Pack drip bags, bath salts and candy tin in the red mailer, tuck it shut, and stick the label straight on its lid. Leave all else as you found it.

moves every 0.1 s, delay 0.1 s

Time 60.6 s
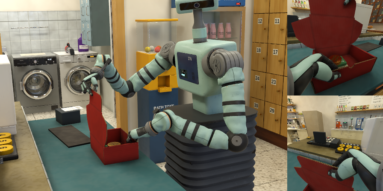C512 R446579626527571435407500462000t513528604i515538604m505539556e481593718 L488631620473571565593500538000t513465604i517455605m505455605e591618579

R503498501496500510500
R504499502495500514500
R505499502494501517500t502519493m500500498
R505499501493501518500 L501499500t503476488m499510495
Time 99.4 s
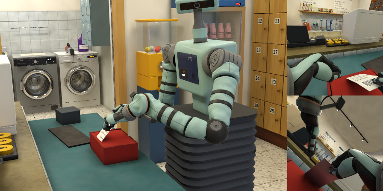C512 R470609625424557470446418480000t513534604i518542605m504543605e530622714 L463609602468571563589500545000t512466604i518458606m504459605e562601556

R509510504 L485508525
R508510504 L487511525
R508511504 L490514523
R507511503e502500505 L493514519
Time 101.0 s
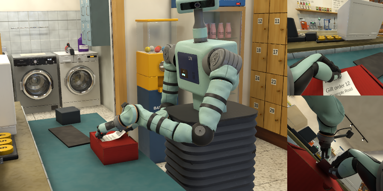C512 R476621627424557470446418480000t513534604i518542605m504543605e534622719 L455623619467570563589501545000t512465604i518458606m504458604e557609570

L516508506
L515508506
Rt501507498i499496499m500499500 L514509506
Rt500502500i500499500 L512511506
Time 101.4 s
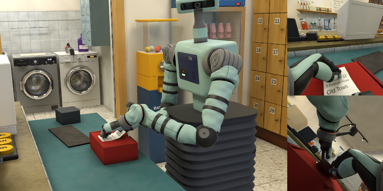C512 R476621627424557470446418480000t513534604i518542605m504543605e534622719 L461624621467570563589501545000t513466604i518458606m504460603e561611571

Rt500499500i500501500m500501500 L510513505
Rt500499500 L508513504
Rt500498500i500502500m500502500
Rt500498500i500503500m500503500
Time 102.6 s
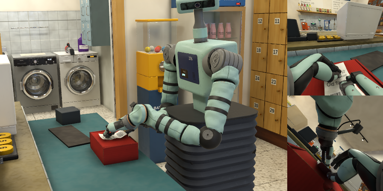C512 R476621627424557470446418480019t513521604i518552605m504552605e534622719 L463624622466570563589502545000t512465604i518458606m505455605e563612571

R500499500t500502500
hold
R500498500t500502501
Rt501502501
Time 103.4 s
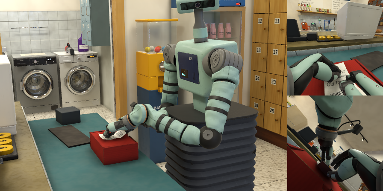C512 R476621627424557470446418480015t512525605i518552605m504552605e534622718 L463624622466570563589502545000t512465604i518458606m505455605e563612571

R505498502
R508498503
R510498504
R510499504t500501499
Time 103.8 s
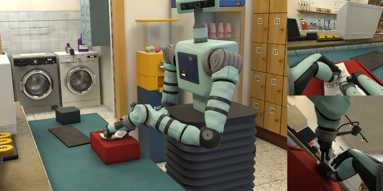C512 R478620628424557470446418480015t513525605i518552605m504552605e536622720 L463624622467570563589502545000t512466604i518458605m504460602e563612571

R509499504t500501500
R509499504
R508499504
R506499503
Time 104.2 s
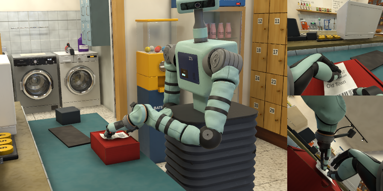C512 R483620630424557470446418480014t513525605i518552605m504552605e539622721 L463624622467570563589501545000t512466604i518458605m504460602e563612571

hold
hold
L502512502
hold
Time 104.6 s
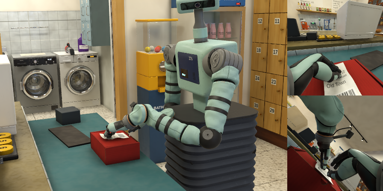C512 R484620630424557470446418480014t513526605i518552605m504552605e540622722 L463624622467570563589501545000t512466604i518458605m504460602e563612571

hold
hold
R499500499
hold
hold
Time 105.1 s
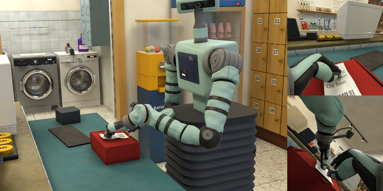C512 R484620630424557470446418480014t513526605i518552605m504552605e540622721 L463624622467570563589501545000t512466604i518458605m504460602e563612571

hold
R505503508 L503511503499499498500
R510508515 L504510503499498498500
R510517516e505498517 L504509504
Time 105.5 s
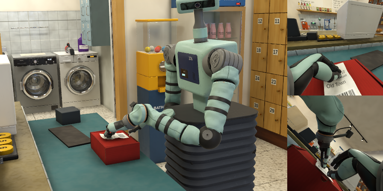C512 R486622633424557470446418480014t513526605i518552605m504552605e541622725 L463624622466570562589501546000t512466604i518458605m504460602e563612572

R508526514e503498514 L504508504500499499500
R504525507 L504507504500498499500
R499519502 L505506505e504503504
R498510500 L510506507e507503502
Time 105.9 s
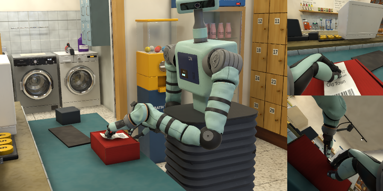C512 R487633636424557470447418480014t513526605i518552605m504552605e542622729 L464624622465571562588501548000t512466604i518458606m504458604e564613573

L515507509e512505504
L517507509e514506505
L518506509e515506505
Rm499501501 L519506509e516506505
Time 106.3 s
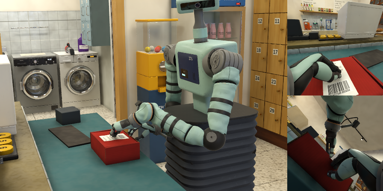C512 R487633636423557470447418480014t513526605i518552605m504552605e542622728 L471624626465571562588501548000t512466604i518458606m504459604e569615574

L519506508e516505505
L517506508e515504505
R499498501 L513505507e512503504
R498492506m500502501 L503505502e502501501
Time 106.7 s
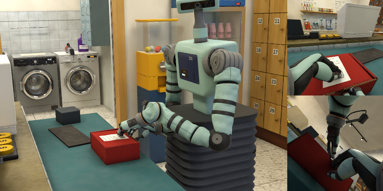C512 R487633636424557470447418480014t513526605i518552605m503551605e542621728 L477624629465571562588501548000t512466604i518458606m504460604e574617576

R497483512 L491505497e493498498
R496473520m500501500 L482504493e486496496
R494466525t500498499i500503500m500502499 L477503490e482494494
R486466529500496500500t500493499i500508500m500507499 L475503489e481493494
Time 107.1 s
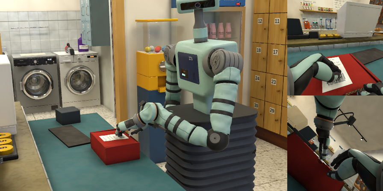C512 R486622644424558470446418480015t513525605i518553605m503554606e541620737 L471625626466571562588500548000t513466605i518458605m504466600e569615575

R477469530500492500500t500487500i500513500m500513500 L474503489i499503499e481492495
R468476530500488501500t500484500i500515500m500515500 L474503489
R461482529500484501500e455463550 L475503489
R458484528500483500500e453453549 L479503491
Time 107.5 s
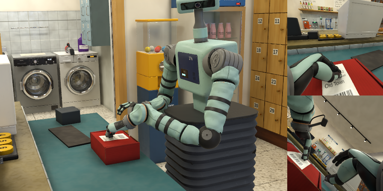C512 R473612657431557456451418470045t513510604i518568605m503569605e526608757 L461625622466571562588500548000t513466605i518458605m504468599e560611572

R457484527500483500500e460448543 L484502492
R459485526500483500500e471449535 L492495493
R464486524499485500500e484460524 L499486492500499500500t500496499m499491506
R472488518500488500500 L506478489t499503500i500495501m499488505
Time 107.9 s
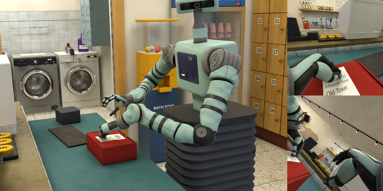C512 R454606667444557440460418459050t513508604i518570605m503570605e513587772 L456622619466571562587500548000t513466604i517458605m504463603e557609570

R483492513500492501500 L514475483500497501500t499517501i501481502m499480503
R493496507500496501500 L523479474500495500500t500525500i501475500m500474501
L529484468500494500500i500476499m500481499
R501499499 L532486464500493500500t500513499i500484498m500485499
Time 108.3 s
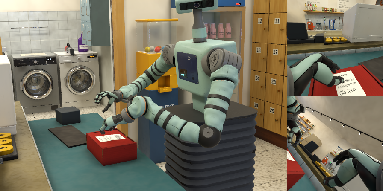C512 R450604671449557436463418456050t513508604i518570605m503570605e513585773 L465614608462571559584500554037t513487605i518437607m503437606e565609564

L532486463500493500500i500492498
L532486463500493500500e534492478
L532487464500493500500e534490479
L530487465500493500500e534489482
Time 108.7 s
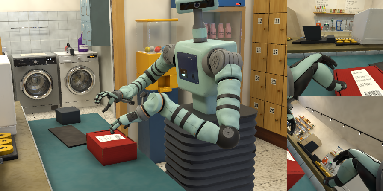C512 R449604671449557436463418456050t513508604i518570605m503570605e513585773 L479608593455571555578500563050t512492604i518429605m503430605e581606556

R501498500 L528488468500493500500e532488485
L522491475500495500500
R501499500 L515493483500497500500
L508496492500498500500
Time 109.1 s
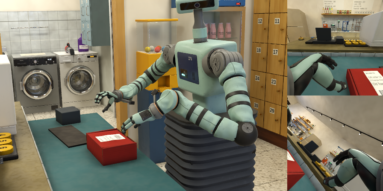C512 R450604671449557436463418456050t513508604i518570605m503570605e513585773 L489604581451570551573500569050t512492604i518429605m503430605e592601551

hold
L501499500
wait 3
R502498500
hold
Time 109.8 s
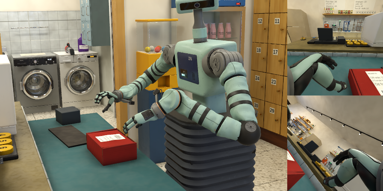C512 R450604671449557436463418456050t513508604i518570605m503570605e513585773 L489604581451571551572500569050t512492604i518429605m503430605e593601551

R502499500
hold
hold
hold
L495502508500501500500
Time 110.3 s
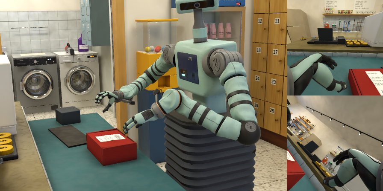C512 R450604671449557436463418456050t513508604i518570605m503570605e513585773 L489604581451571551572500569050t512492604i518429605m503430605e593601551

L488505518500502500500
L481509528500503500500
L476512535500504500500
L473513540500505500500
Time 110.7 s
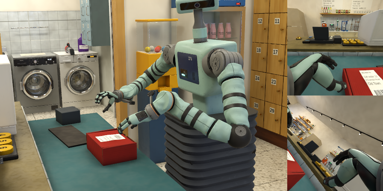C512 R450604671449557436463418456050t513508604i518570605m503570605e513585773 L481608592453571553575500566050t512492604i518429605m503430605e582607557

L472514542500505500500
L472514542500505500500
L472514541500505500500e467506524
L475513537500504500500e471503521
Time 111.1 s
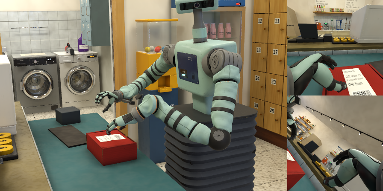C512 R450604671449557436463418456050t513508604i518570605m503570605e513585773 L467615610458571556580500560050t512492604i518429605m503430605e567612568

L479512531500503500500e477502519
L486512521500502501500
L492512513
L496513507
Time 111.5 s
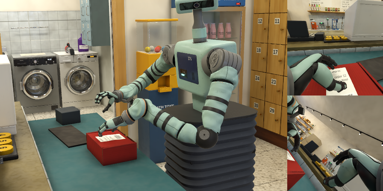C512 R450604671449557436463418456050t513508604i518570605m503570605e513585774 L460621621459571557582500557050t512492604i518429605m503430605e560613575

L498512504
L499507502
L500503501
L501496499m499499502
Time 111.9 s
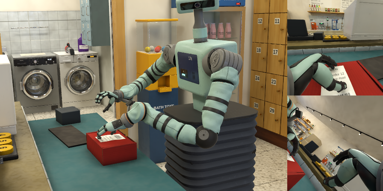C512 R450604671449557436464418456050t513508604i518570605m503570605e513585773 L459623621458571557582502558050t512492604i518429605m504430604e560613576

L502487496
L507479489
L514476482501499500500
L522479473500497500500e515496480
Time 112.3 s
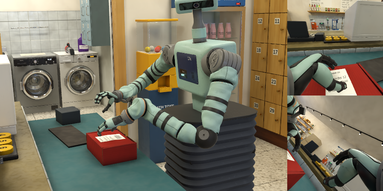C512 R450604671449557436463418456050t513508604i518570605m503570605e513585774 L462617617459571557581500558051t512492604i518429605m503429606e562612573

L526484465500496500500
L528487461500496500500
L528486461500496500500
L528486461500496500500
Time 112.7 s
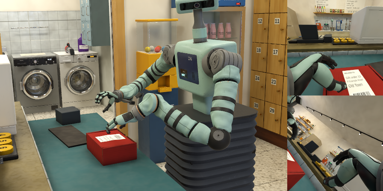C512 R450604671449557436463418456050t513508604i518570605m503570605e513585774 L474610601455571555578501563051t512492604i518429605m503429606e574610563

L529487462500496500500
L528488463500496500500e532485477
L525488466500496500500e530483478
L519491474500497500500
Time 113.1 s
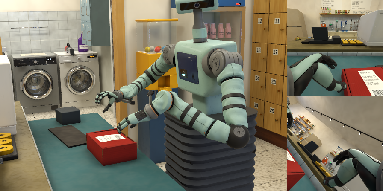C512 R450604671449557436463418456050t513508604i518570605m503570605e513585774 L486605586452571552574501568051t512492604i518429605m503429606e588604553

L513493483500498500500
L507496491
hold
hold
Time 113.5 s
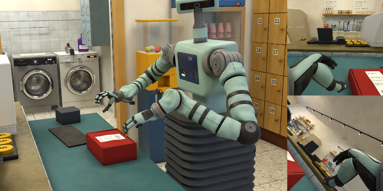C512 R450604671449557436463418456050t513508604i518570605m503570605e513585773 L489604581451571551572500569051t512492604i518429605m503429606e593601551

hold
hold
hold
hold
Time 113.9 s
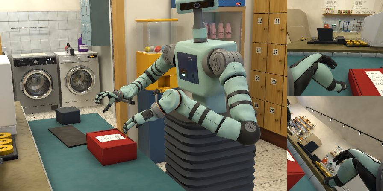C512 R450604671449557436463418456050t513508604i518570605m503570605e513585773 L489604581451571551572501569051t512492604i518429605m503429606e593601551

hold
hold
hold
hold
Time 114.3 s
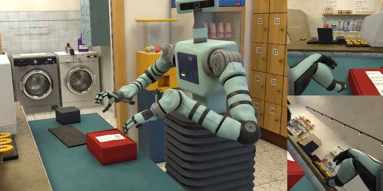C512 R450604671449557436463418456050t513508604i518570605m503570605e513585773 L489604581451571551572500569051t512492604i518429605m503429606e593601551

done
